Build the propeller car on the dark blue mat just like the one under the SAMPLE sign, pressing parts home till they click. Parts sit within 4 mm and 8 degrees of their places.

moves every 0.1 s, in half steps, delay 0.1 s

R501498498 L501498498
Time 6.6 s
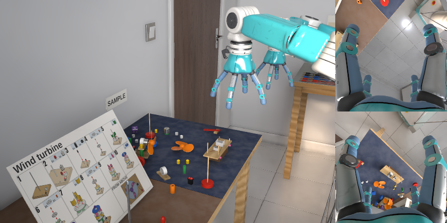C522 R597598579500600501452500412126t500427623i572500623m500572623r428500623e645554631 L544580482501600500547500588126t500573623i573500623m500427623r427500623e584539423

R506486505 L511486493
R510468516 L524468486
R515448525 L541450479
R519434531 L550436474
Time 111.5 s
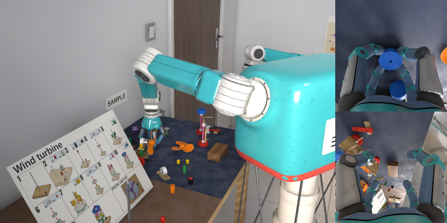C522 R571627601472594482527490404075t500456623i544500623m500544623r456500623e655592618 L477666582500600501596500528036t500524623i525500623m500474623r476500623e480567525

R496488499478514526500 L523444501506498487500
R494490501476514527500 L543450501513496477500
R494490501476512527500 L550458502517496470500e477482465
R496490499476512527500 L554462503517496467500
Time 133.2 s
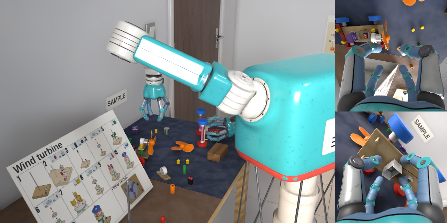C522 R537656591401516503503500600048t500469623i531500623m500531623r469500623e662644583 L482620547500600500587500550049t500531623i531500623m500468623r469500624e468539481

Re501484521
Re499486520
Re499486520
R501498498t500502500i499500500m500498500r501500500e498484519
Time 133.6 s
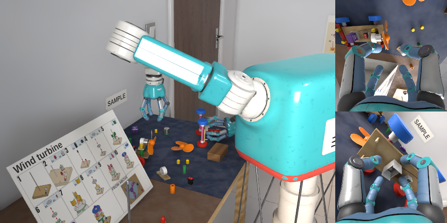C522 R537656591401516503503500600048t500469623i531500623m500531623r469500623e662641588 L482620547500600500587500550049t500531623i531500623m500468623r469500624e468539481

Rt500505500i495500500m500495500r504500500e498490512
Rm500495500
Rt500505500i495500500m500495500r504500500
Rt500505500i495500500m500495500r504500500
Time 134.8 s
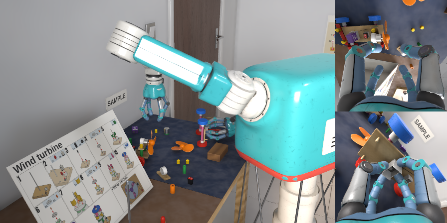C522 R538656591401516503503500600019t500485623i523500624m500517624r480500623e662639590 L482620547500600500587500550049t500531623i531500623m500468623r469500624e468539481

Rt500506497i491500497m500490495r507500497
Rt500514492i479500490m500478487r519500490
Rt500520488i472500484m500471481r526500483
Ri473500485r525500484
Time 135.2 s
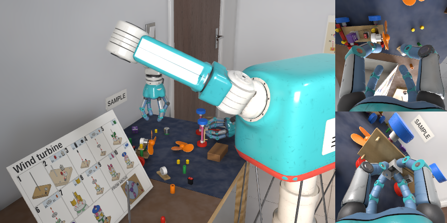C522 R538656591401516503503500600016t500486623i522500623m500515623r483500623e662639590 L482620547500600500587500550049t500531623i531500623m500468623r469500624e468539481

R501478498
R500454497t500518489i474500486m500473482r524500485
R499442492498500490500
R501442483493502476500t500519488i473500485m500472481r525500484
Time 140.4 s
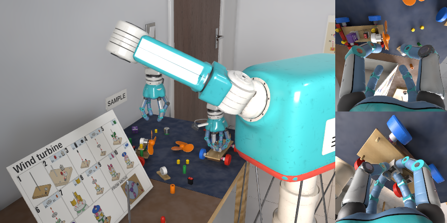C522 R543656554512599496547498588014t500487622i521500622m500515623r483500622e600596590 L482620547500600500587500550049t500531623i531500623m500468623r469500624e468539481

Rt500507497i490500496m500489495r510500496 L477522528t500496499i493500498m500506498r507500498
Rt500499500i501500500m500501500r499500500 L467534543t500499500i498500500m500502500r502500500
Rt500498500i502500500m500502500r498500500 L460540552500498500500
Rt500497500i503500500m500503500r497500500 L453538557
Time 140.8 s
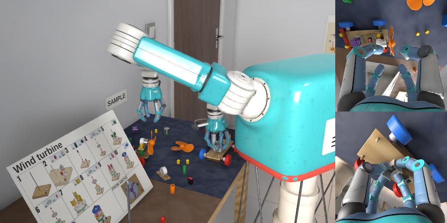C522 R543656554512599496547498588017t500486623i522500623m500516624r482500623e600596591 L478625553501600500587500550043t500528623i527500623m500472622r473500623e468542487

R500494500t500496500i503500500m500503500r497500500 L451532560r499500500
R497474500t500491500i507500500m500508500r493500500 L451526563502498501500i501500500
R499452502502498501500i504500500r494500500 L451524563
R512440510502490501500i501500500r497500500 L453530560e516538562
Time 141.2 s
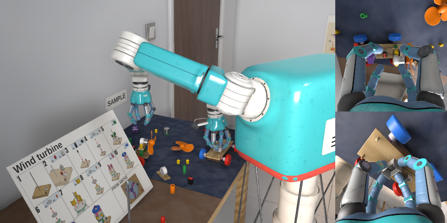C522 R543654554512599496547498588026t500480623i526500623m500520624r478500623e600595591 L467633566501600499586500551046t500529623i529500623m500471623r471500623e469550500

R531440523499482502500i497500500 L456540554
R550452536497474503500 L462548549
R567466545498468506500e563480562 L469554541500498503500
R576476549498464506500 L475548531
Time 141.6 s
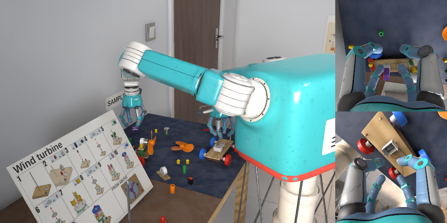C522 R549643559510599497536499593037t500475623i526500623m500525624r475500623e605589598 L458642578501600499586499552046t500529623i529500623m500471623r471500623e472560513

R579482549499462504500 L482534522
R577482548499462504500 L491516511
R576480549499464504500
R578478551499464504500
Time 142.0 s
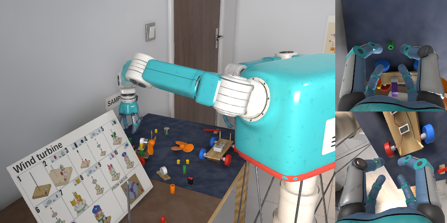C522 R565639570507600498509501600037t500475623i525500623m500525624r475500623e622586610 L454651584500600499585500552046t500529623i529500623m500471623r471500623e475570520

R577478548499464504500
R576478549499464504500 L500498497
R576478549501464506500
R573476547502464504500
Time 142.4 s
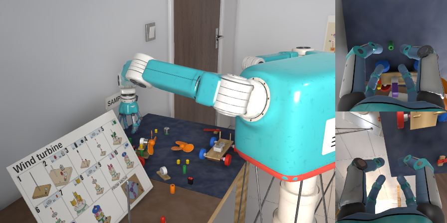C522 R582635581503600499482502598037t500475623i525500623m500525624r475500623e642583618 L454651584500600500585500552046t500529623i529500623m500471623r471500623e475570520

R568476543500466503500
R555480534500472503500
R541486526502480501500
R521492515502490501500
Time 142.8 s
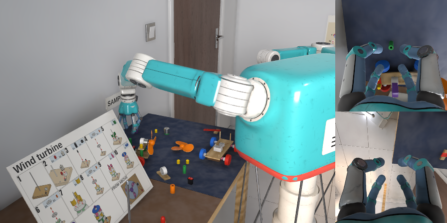C522 R596630590500600499458501591037t500475623i525500623m500525624r475500623e661579620 L454651583500600500585500552046t500529623i529500623m500471623r471500623e475570520

hold
hold
hold
hold
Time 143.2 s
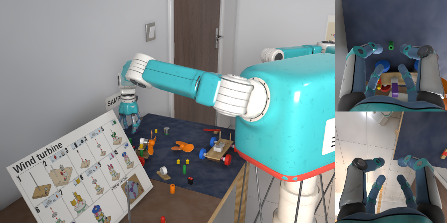C522 R599630592500600500454500589037t500475623i525500623m500525624r475500623e665579620 L454651584500600500585500552046t500529623i529500623m500471623r471500623e475570520

hold
L500494500
hold
hold
hold
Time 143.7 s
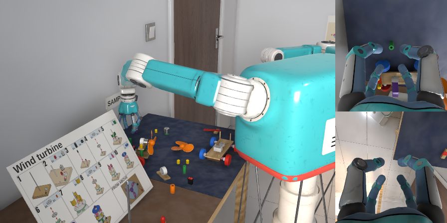C522 R599630592500600500454500589037t500475623i525500623m500525624r475500623e665579620 L454650584500600500585500552046t500529623i529500623m500471623r471500623e475569520

L501516498t500495500i495500500m500505500r505500500
L501534498501500498500
L501542498t500495500i495500500m500505500r505500500
L501538498t500495500i494500500m500505500r505500500
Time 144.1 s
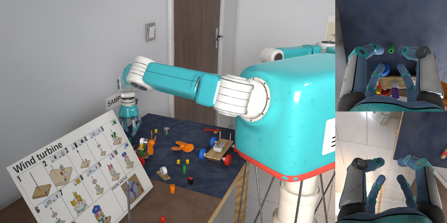C522 R598630592500600500454500589037t500475623i525500623m500525624r475500623e665579620 L454655584500600500585500552038t500525623i526500623m500474623r475500623e476572520

L501536498t500495500i495500500m500505500r505500500
L501534498t500495500i494500500m500505500r505500500
L501520498t500495500i494500500m500505500r506500500
Lt500495500i494500500m500505500r506500500
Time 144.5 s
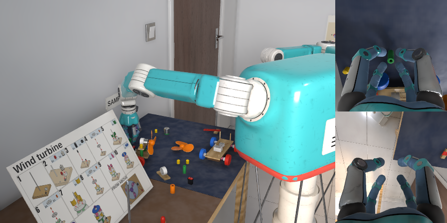C522 R598630592500600500454500589037t500475623i525500623m500525624r475500623e665579620 L454664584501600500585499552027t500519623i520500623m500480623r480500623e477578522

Lt500495500i494500500m500506500r506500500
Lt500495500i494500500m500506500r506500500
Lt500495500i494500500m500506500r506500500
Lt500495500i494500500m500506500r506500500
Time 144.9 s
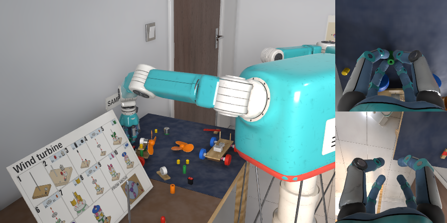C522 R598630592500600500454500589037t500475623i525500623m500525624r475500623e665579620 L454664583500600500585500552014t500513623i513500624m500486624r487500624e477579522

Lt500495500i494500499m500506499r506500499
Lt500499500i497500499m500502499r503500499
Lt500496497i492500495m500507496r508500495
Lt500493495i487500492m500512493r513500492
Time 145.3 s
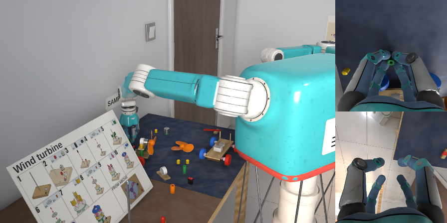C522 R599630592500600500454500589037t500475623i525500623m500525624r475500623e665579620 L454664584500600500585500553010t500511624i511500625m500488624r489500624e477579522

Lt500490494i485500491m500514492r515500491
Lt500491495
L501494498
L504474498
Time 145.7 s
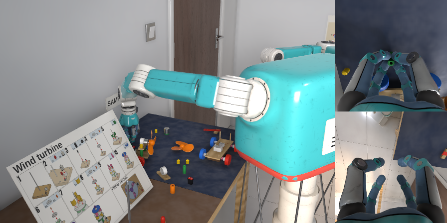C522 R598630592500600500454500589037t500475623i525500623m500525624r475500623e665579620 L454664583500600500585500553007t500510623i510500623m500490623r490500623e477579522

L510452498
L536452494500502500500
L569462489500504500500
L585472487500506500500
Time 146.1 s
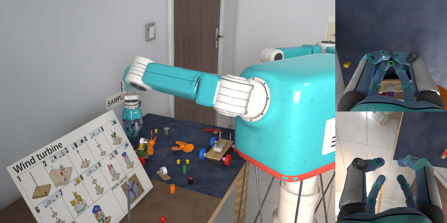C522 R598630592500600500454500589037t500475623i525500623m500525624r475500623e665579620 L459656583500600500586500552007t500510623i510500623m500490623r490500623e475572520

L590478485500506500500
L592480485500506500500e507454498
L594480486500506500500e513456506
L594480486500506500500
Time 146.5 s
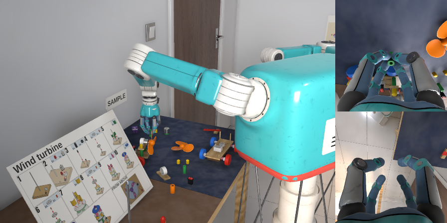C522 R598630592500600500454500589037t500475623i525500623m500525624r475500623e665579620 L479651580500600500588500548007t500510623i510500623m500490623r490500623e475561517

L592480485498508499500
L592478485500508497500
L594480486501506498500
L593480488500506500500
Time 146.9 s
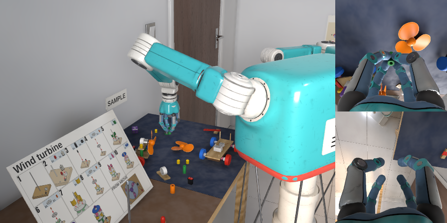C522 R598630592500600500454500589037t500475623i525500623m500525624r475500623e665579620 L498648577501600500590499543007t500510623i510500623m500490623r490500623e478554519

L591480487500506500500
L592480485500506500500e535472526
L592480485498508499500e538476529
L594480486498506499500e541478529
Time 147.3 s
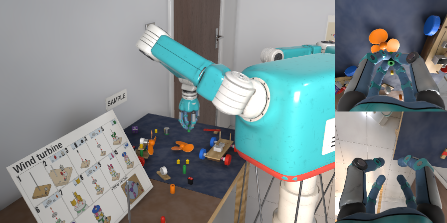C522 R598629592500600500454500589037t500475623i525500623m500525624r475500623e665579620 L518644574500600500592500539007t500510623i510500623m500490623r490500623e484548524

L592480485500506500500
R501496498 L592480485501506498500
L591478487501506498500
L590480488500506500500
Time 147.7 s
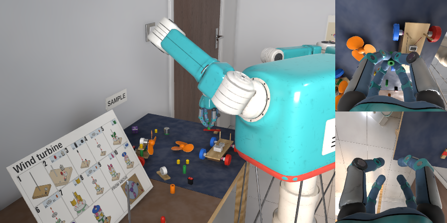C522 R599630592500600500454500589037t500475623i525500623m500525624r475500623e665579620 L538640572501600500594499534007t500510623i510500623m500490623r490500623e494544530

L587482489500508500500
L571484489
L553488489500504500500
L529492493
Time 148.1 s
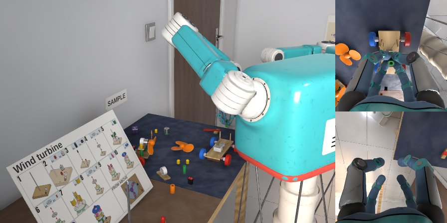C522 R599630592500600500454500589037t500475623i525500623m500525624r475500623e665579620 L555637569501600500595499530007t500510623i510500623m500490623r490500623e504541536

L510496498
hold
hold
hold
L501516498
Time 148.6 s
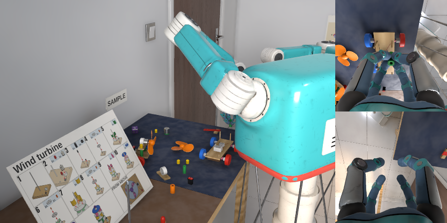C522 R599630592500600500454500589037t500475623i525500623m500525624r475500623e665579620 L557636569501600500596499529007t500510623i510500623m500490623r490500623e507541537

L503534497e513514513
L503534497e513514513
L501522498
L500520497
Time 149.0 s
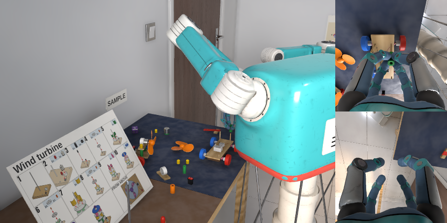C522 R599630592500600500454500589037t500475623i525500623m500525624r475500623e665579620 L558642569501600500596499529007t500510623i510500623m500490623r490500623e509543539

L501522498
L500530500
L500536500
L500538500
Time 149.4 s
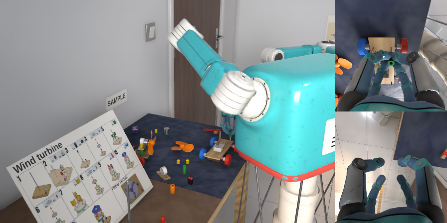C522 R599630592500600500454500589037t500475623i525500623m500525624r475500623e665579620 L557649569501600500596499529007t500510623i510500623m500490623r490500623e509547541

L501534498
L501520498
hold
hold
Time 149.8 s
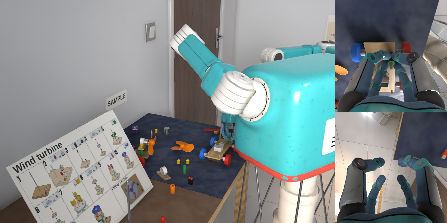C522 R599630592500600500454500589037t500475623i525500623m500525624r475500623e665579620 L558655569501600500596499529007t500510623i510500623m500490623r490500623e510552543

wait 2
Lt500493496i488501494m500510495r511501494
Lt500497499i495500498m500504498r504500498
Lt500501500i501500500m500499500r499500500
L500494500t500502500i502500500m500498500r498500500
L501474498t500503500i503500500m500497500r497500500
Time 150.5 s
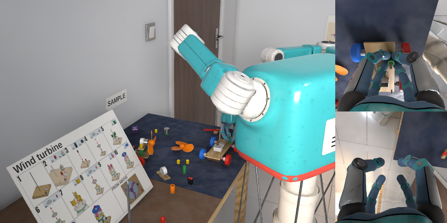C522 R599630592500600500454500589037t500475623i525500623m500525624r475500623e665579620 L558655569501600500596499529010t500511623i511500624m500488623r488500624e510552543

L500450497t500504500i504500500m500496500r496500500
L497434495t500503500
L490428490i503500500m500498500
L470430470t500501500
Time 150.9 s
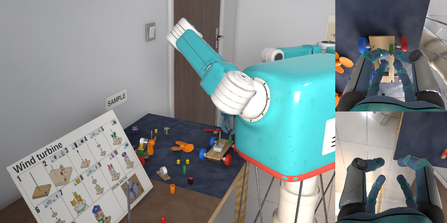C522 R599630592500600500454500589037t500475623i525500623m500525624r475500623e665579620 L557644568501600501596499529017t500515623i515500624m500485623r485500624e508546540

L452436451e455444445
L442440442
L441440439
L440440441
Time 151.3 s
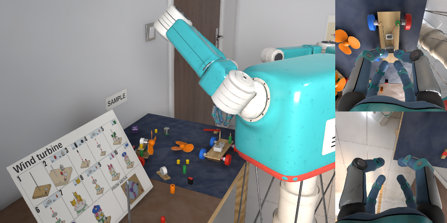C522 R599630592500600500454500589037t500475623i525500623m500525624r475500623e665579620 L547631558501600501596499529018t500516623i516500624m500484623r484500624e499534529

L442440442
L442440442
L440442441e455476401
L440442441
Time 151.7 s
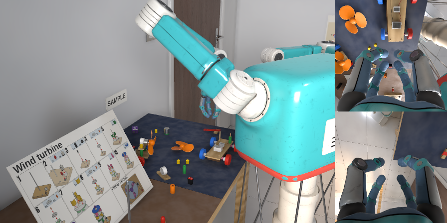C522 R599630592500600500454500589037t500475623i525500623m500525624r475500623e665579620 L533618546501600501596499529018t500516623i516500624m500484623r484500624e486527509

L443440440499500502500
L440440441
L440442441
L442442442
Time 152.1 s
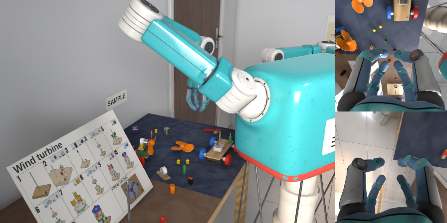C522 R599630592500600500454500589037t500475623i525500623m500525624r475500623e665579620 L520606533500600501596499529018t500516623i516500624m500484623r484500624e477526485

L442440442
L442440442
L443444443
L453454454
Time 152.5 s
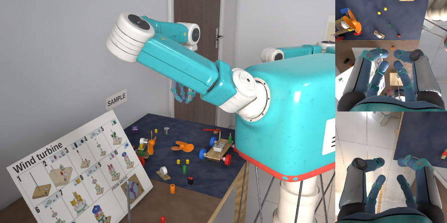C522 R599630592500600500454500589037t500475623i525500623m500525624r475500623e665579620 L507594521500600501596499529018t500516623i516500624m500484623r484500624e472533460

L465464466
L481480482
L495492493
hold
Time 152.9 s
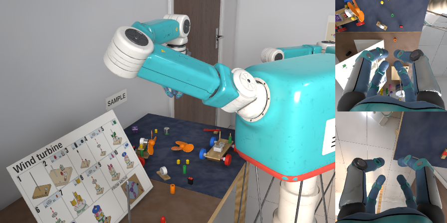C522 R599629592500600500454500589037t500475623i525500623m500525624r475500623e665579620 L501588515500600501596500529018t500516623i516500624m500484623r484500624e472539448

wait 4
L500498500
hold
hold
hold
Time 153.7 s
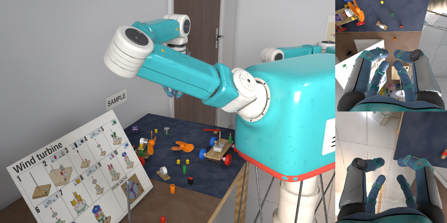C522 R599629592500600500454500589037t500475623i525500623m500525624r475500623e665579620 L501588515500600500596500529018t500516623i516500624m500484623r484500624e472539448

B500500503
B500500510
B500500522
B499500534
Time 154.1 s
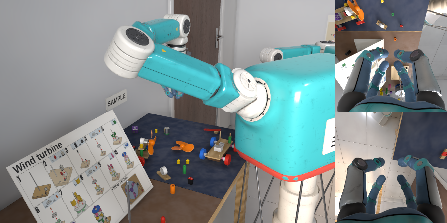C522 R597630592500600500453500588037t500475623i525500623m500525624r475500623e664579620 L501588514500600500595500531018t500516623i516500624m500484623r484500624e473539447

L501498496 B499501544
R498498499 B499503553
B499504562
R498498499 L501498498 B499505569
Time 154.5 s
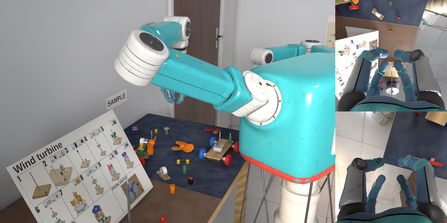C522 R586630591500600500441500581037t500475623i525500623m500525624r475500623e650579627 L501588500500600500590500543018t500516623i516500624m500484623r484500624e481539432

B499507574
R498498499500498500500 B499509577
L497498500 B498511578
L498498499 B497513577
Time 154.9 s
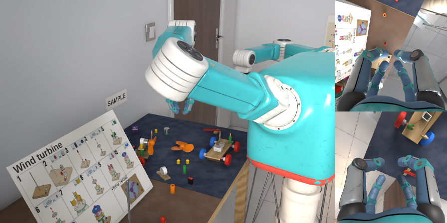C522 R567629585500600500425500566037t500475623i525500623m500525624r475500623e622579635 L504588478500600500578500562018t500516623i516500624m500484623r484500624e499539409

B497515575
B497518571
B496520564
B496522558
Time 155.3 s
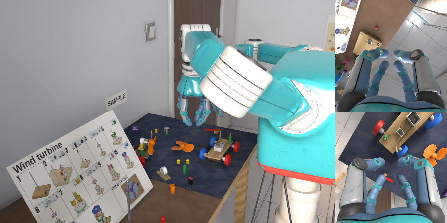C522 R549630577500600500412500547037t500475623i525500623m500525624r475500623e591579637 L512588458500600500563500578018t500516623i516500624m500484623r484500624e523539389

B496524554
B497526547
B498528539
R502498501 B500529529
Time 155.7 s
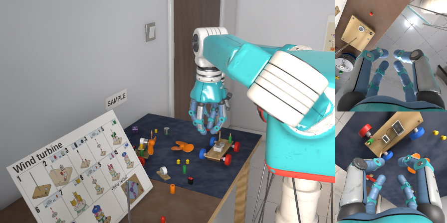C522 R540630569500600500406500534037t500475623i525500623m500525624r475500623e572579635 L520588447500600500551500586018t500516623i516500624m500484623r484500624e541539379

L499498502 B501530516
R502498501500502500500
hold
hold
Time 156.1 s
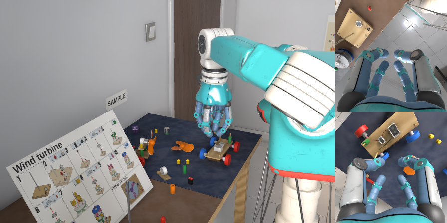C522 R539630568500600500405500532037t500475623i525500623m500525624r475500623e567579634 L522588444500600500548500587018t500516623i516500624m500484623r484500624e548539376

L500498500
hold
hold
hold
